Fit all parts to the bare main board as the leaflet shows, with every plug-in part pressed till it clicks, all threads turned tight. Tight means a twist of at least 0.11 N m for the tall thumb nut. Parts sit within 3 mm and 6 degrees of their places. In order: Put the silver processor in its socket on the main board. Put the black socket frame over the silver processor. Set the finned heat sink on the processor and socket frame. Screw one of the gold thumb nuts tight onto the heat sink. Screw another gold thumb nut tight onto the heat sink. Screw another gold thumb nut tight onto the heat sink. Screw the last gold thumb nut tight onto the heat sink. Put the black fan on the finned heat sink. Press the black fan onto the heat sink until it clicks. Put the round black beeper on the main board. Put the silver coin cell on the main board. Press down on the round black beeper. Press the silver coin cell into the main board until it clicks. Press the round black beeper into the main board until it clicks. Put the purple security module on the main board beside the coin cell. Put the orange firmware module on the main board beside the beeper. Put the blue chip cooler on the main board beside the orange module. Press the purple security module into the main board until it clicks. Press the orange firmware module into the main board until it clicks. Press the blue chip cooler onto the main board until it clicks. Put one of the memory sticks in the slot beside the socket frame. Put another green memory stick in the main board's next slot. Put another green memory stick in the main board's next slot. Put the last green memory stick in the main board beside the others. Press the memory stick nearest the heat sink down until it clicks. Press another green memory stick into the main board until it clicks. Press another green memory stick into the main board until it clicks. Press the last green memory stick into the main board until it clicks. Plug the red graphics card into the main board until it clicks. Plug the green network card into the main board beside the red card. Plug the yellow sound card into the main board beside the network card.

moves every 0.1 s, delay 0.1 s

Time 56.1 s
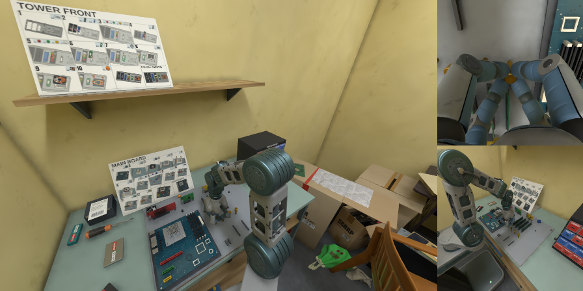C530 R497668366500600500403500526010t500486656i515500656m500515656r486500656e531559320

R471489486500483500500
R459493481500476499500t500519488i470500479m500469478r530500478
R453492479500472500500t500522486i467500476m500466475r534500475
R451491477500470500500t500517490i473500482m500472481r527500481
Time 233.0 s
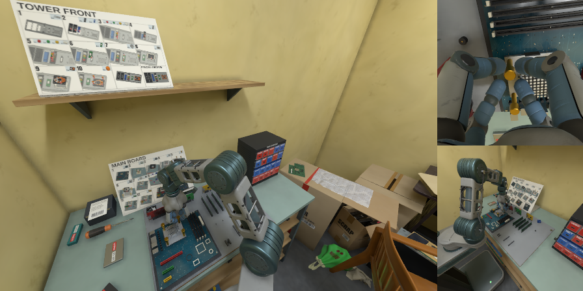C530 R450664365500600500483500401023t500479657i521500658m500521657r478500657e505567330

R500500500500443500500
R500502500500444500500e501503500
R500504500500447500500
R501503500500466500500
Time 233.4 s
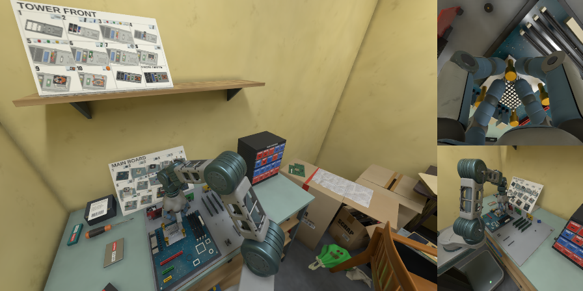C530 R450665365500600500560499420023t500479657i521500658m500521657r478500657e505568331

hold
hold
hold
Rt500504500i495500500m500495500r510500500
hold
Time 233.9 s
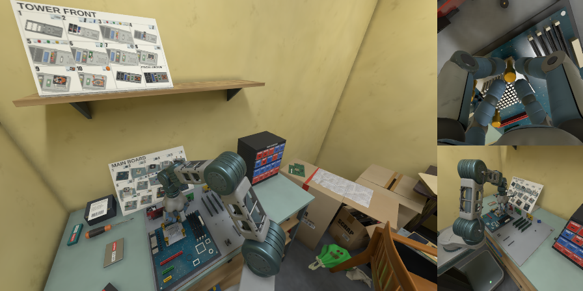C530 R451665365500600500568500427023t500479657i521500658m500521657r478500657e505568330

Rt500504500i495500500r505500500
Rt500504500i494500500m500495500r500500499
R500500500t500505500i499500500m500495500r499500499
Rt500504498i492500496m500493497r509500496
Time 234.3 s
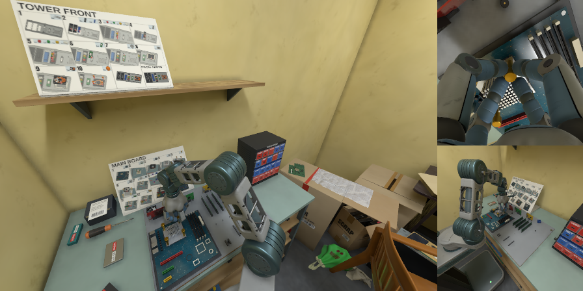C530 R450665365500600500568500427014t500484658i517500658m500517658r483500658e505568330

Rt500512493i479500488m500480488r523500488
Rt500519487i469500479m500470479r532500480
R500500500500513500500
R500499500500536500500
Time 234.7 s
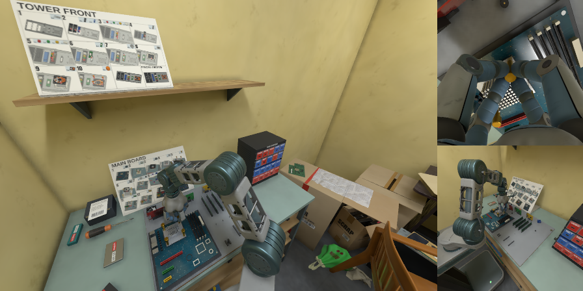C530 R450665365500600500567500426010t500485656i515500657m500514657r486500657e505568330

R500499500500554500500t500519489i469500479m500470479r531500479
R500499500500560500500t500521486i465500474m500466475r535500475
R500499500501561500500t500524484i462500471m500463471r538500471e501501499
R500499500501561500500t500525483i461500469m500462469r539500469
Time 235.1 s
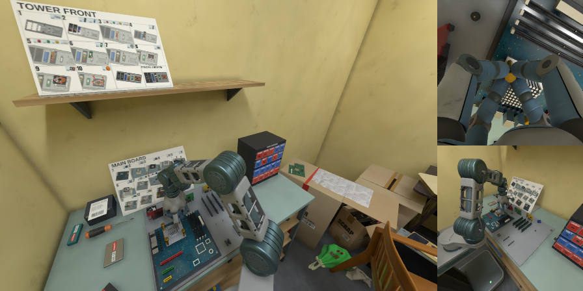C530 R450665365500600499497499400010t500485656i515500657m500514657r486500657e505568330

R500499500500561500500
R500499500500561500500
R500499500500561500500
R500499499500561500500
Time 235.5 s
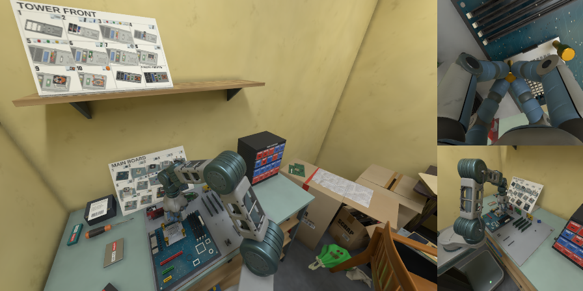C530 R450665365500600500420500440010t500486656i515500657m500514657r486500657e505567330

R500499499500561500500
R500499499500561500500e500501500
R500499499500561500500
R500499499500561500500
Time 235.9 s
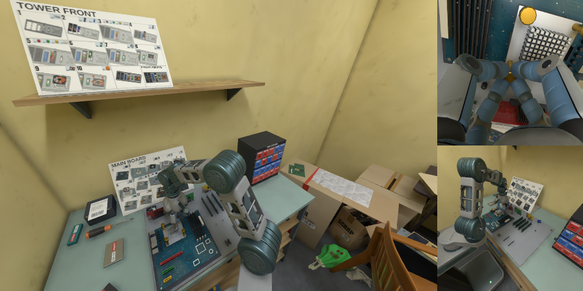C530 R451666365500600500401500514010t500486656i515500657m500514657r486500657e505567330

R500499500500561500500
R500499500500561500500
R500499500500561500500
R500499500500561500500
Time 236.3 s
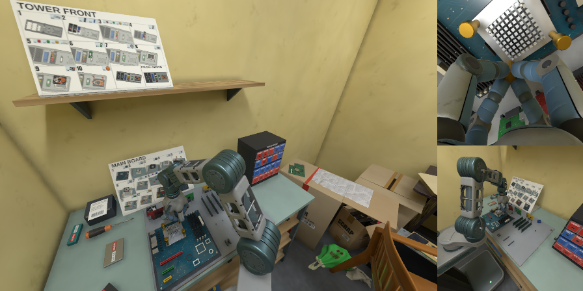C530 R451666365500600501459500591010t500486656i515500657m500514657r486500657e504566330

R500499500500561500500e501501500
R500499500500561500500
R500499500500561501500
R499499500500561501500
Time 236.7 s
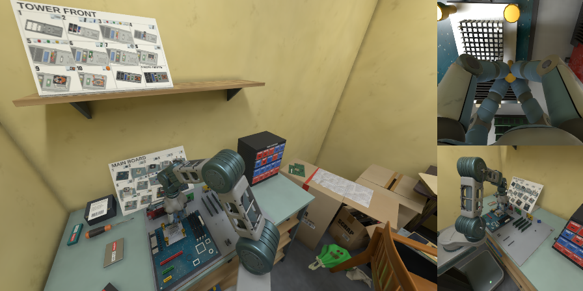C530 R450665365501600500535499594010t500486656i515500657m500514657r486500657e503566330

R500499500500561500500
R500499500500561500500
R500499500500561500500
R500499500500561500500t500524484m499461468r539500470e501500500
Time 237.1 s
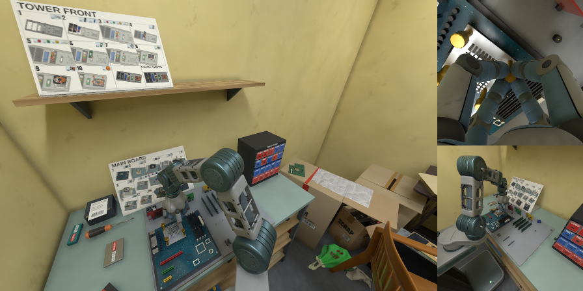C530 R451666365500600500598500521010t500486656i515500657m500514657r486500657e503565330

R500499500500548500500
R500499500500524500500
hold
hold
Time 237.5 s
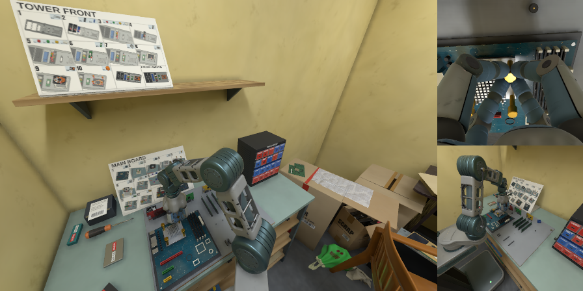C530 R451666365500600499594499467010t500486656i515500657m500514657r486500657e503565330

Rt500519488i469500478m500469477r531500479
Rt500507497i488500494m500489494r511500494
R500498500t500499500i501500500m500501500r499500500
Rt500497500i503500500m500503500r497500500
R500499500t500496500i504500500m500503500r496500500
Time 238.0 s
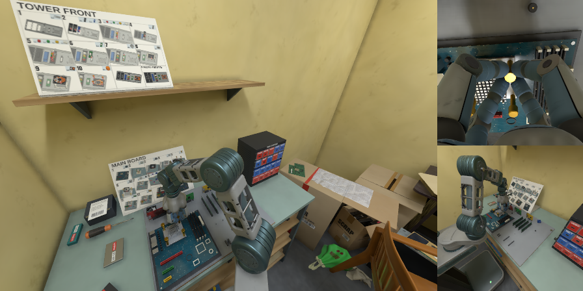C530 R451665365500600499594499467013t500484657i516500658m500516657r484500657e503565330

Rm500502499
Rt500499500
hold
Rr499500500
R500499500
R500498500500496500500
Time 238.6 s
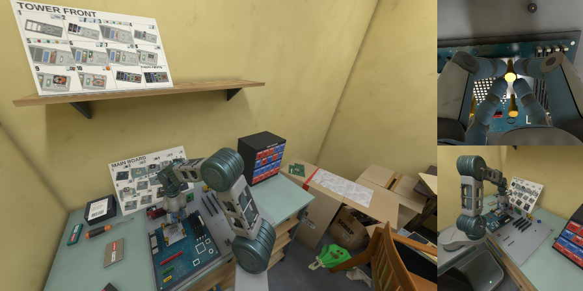C530 R450665365500600499594499467018t500481656i520500657m500519657r482500657e503565330

R500497500500477500500i501500499m500502500r498500500
R500498500500456500500t500499501i501500500m500502501
R500499500500446500500t500498501i502500500m500502501r498500501
R500500500500444500500
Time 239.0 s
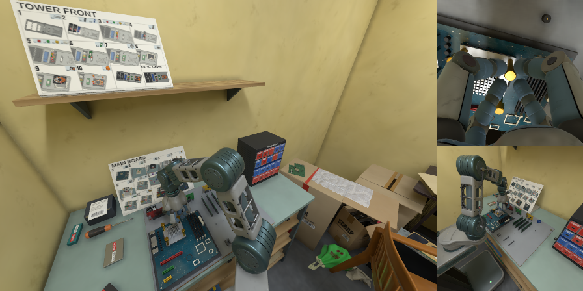C530 R450664365501600500598500519021t500480657i520500657m500520657r480500657e503565330

R500500500500443501500m500501500
R500500500500443501500t500499500r499500500
R500499500500444500500
R500499500500444500500
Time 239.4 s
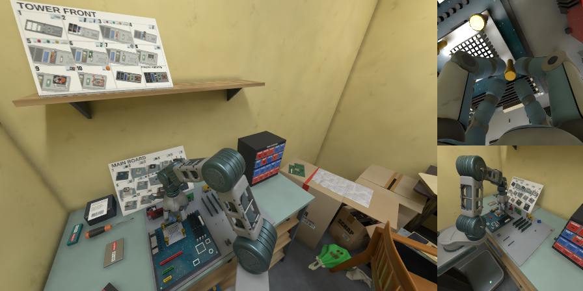C530 R450664365500600500552500585023t500479657i522500657m500521657r479500658e504565330

R500500500500443500500e503504501
R500500500500443500500
R501500500500443500500
R500500500500443500500
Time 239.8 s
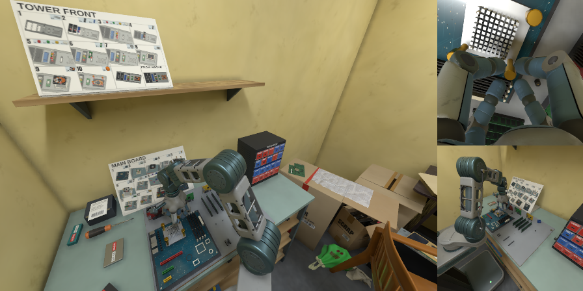C530 R450664365500600500472500596024t500479657i522500657m500521657r478500657e505566330

R500500500500444499500
R500500500500444499500
R500500499500443500500
R500500500500443500500
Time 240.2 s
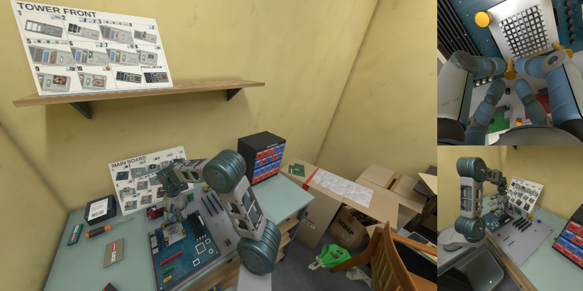C530 R451664365500600500410500544024t500479657i522500657m500521657r478500657e505566330

R500500500500444500500
R500500500500444500500e503504500
R500500500500443500500
R501500500500443500500
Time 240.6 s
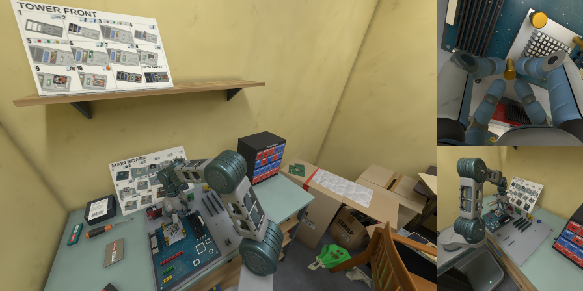C530 R451664365500600500407500463024t500479657i522500657m500521657r478500657e505567330

R499500500500444500500
R499500500500444500500
R500500500500443500500
R500500500500443500500
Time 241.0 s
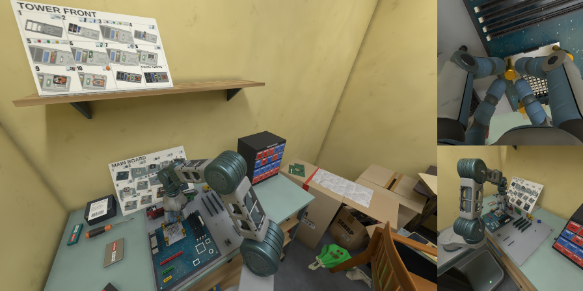C530 R450664365500600500455500411024t500479657i522500657m500521657r478500657e505567330

R500500500500443500500
R500500500500444500500
R500502499500444500500
R500504499500447500500e501505500
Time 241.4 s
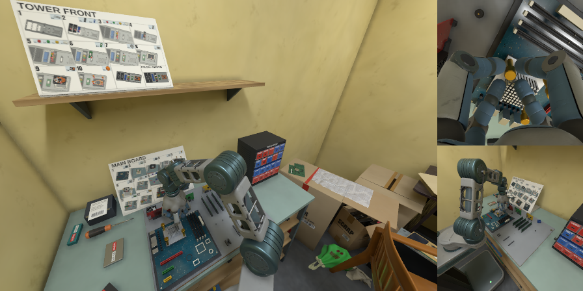C530 R450664365500600499545499411024t500479657i522500657m500521657r478500657e505568330

R501503500500466500500
hold
R500500500
R499500500500500500500
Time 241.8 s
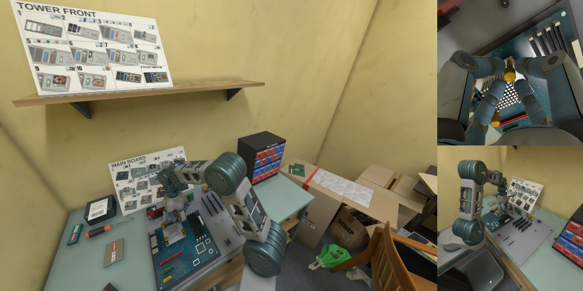C530 R451665365500600500569499428024t500479657i522500657m500521657r478500657e505569330

R500500500
hold
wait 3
R500501500
hold
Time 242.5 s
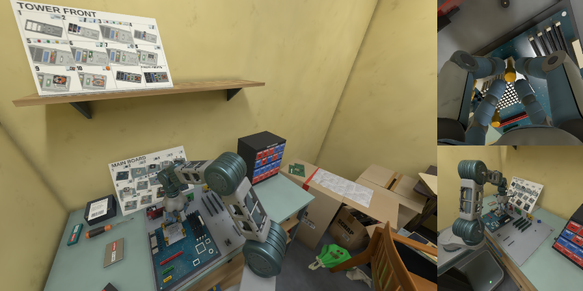C530 R450665365500600500569499428024t500479657i522500657m500521657r478500657e505569331

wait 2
Rt500505500i490500500m500491500r505500500
hold
Ri495500500m500495500r505500500
Rt500505500i500500499m500500499r505500500
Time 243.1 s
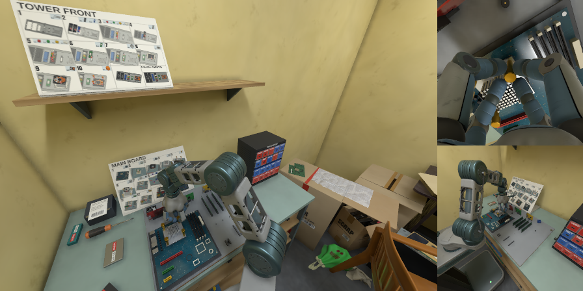C530 R451665365500600500569499428014t500483657i516500658m500516658r482500658e505569331

Rt500500499m500500499r505500500
Rt500510495i481500491m500482491r515500492
Rt500517489i469500481m500469481r526500482
Rt500520489i467500479m500468480r529500480
R500499500500513500500
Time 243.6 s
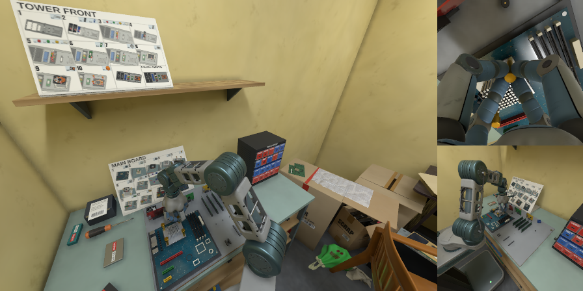C530 R451666365500600500569499428011t500485657i515500657m500515657r485500657e505569331

R500499500500536500500t500518489r528500481
R500499500501553501500t500519488i467500477m500468478r530500479
R500499500501559500500t500522486i464500473m500465474r533500475
R500499500500560500500t500524484i460500469m500461470r536500471
